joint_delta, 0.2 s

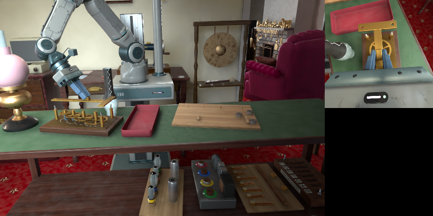R joints 54 34 23 106 27 58 55, 497 -162 136, 15 59 -79, 96 -26 -1, 15. Torso joints 495. Base. Camera 1424 98 398, -94 4 -33, 5 100 -3

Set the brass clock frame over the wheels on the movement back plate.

R501502499496498503497485 B500500500
